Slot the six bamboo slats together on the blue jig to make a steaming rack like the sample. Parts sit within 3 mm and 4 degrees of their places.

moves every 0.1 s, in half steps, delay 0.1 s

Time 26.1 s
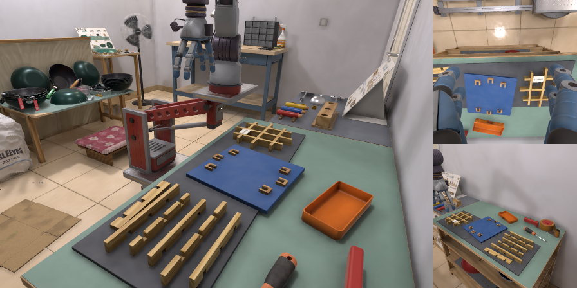C525 R481534455499600499549501587126t518426647i518574647m482574647r482426647e501427536

hold
B500496500
B500487500
B500474500
B500461500
B500450499
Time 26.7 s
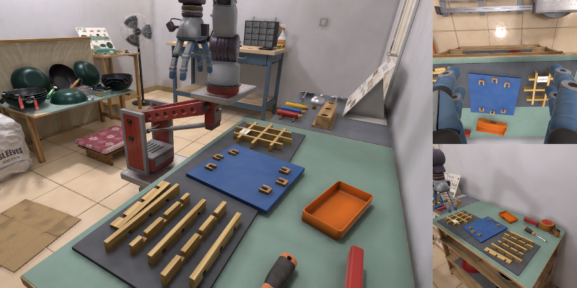C525 R478534449499600499549501587126t518426647i518574647m482574647r482426647e499427532

B500442499
B500436499
B501433500
B501433500
B500436499
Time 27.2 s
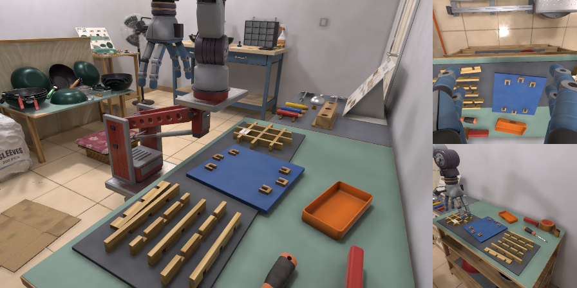C525 R462534421499600499549501587126t518426647i518574647m482574647r482426647e484427505

B500441499
B500449499
B500459500
B501472500
B501485500
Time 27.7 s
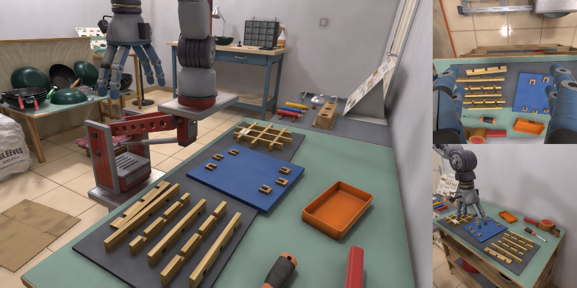C525 R449534398499600499549501587126t518426647i518574647m482574647r482426647e470427480

hold
hold
hold
hold
hold
R525500495500524500500t500503500i500497500m500497500r500503500
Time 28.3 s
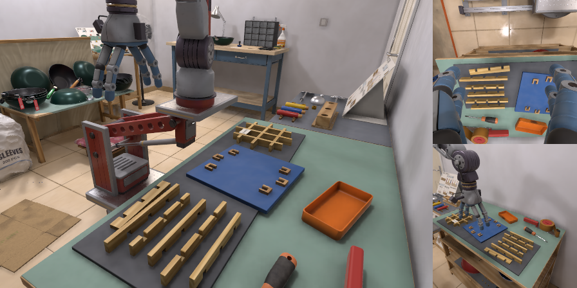C525 R448534396499600499549501587126t518426647i518574647m482574647r482426647e468427477

R549500492500548500500t500507500i500493500m500493500r500507500
R565500490500560500500t500510500i500490500m500490500r500510500
R563500489500562500500t500511500i500490500m500490500r500510500
R566502488500562500500t500509500i500491500m500491500r500509500
R566506488501564498500t500505502i500488502m500488502r500512502
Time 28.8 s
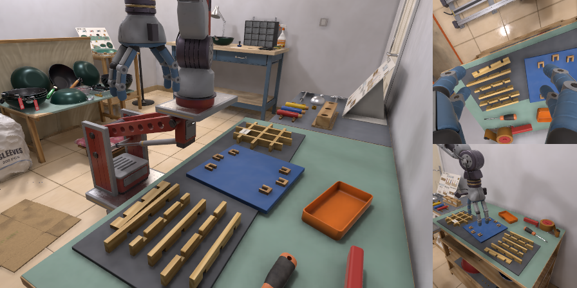C525 R459534394499600499578501562111t518436647i518564647m482564647r482436647e472427477

R566514488501564498500t500494500i500501500m500501500r500499500
R564524487500564500500t500496499i500500499m500500499r500500499
R566534488500562500500t500501499
R566540488500564500500t500505499i500501499m500501499r500499499
R566540488501564498500t500519501i500477501m500477501r500523501
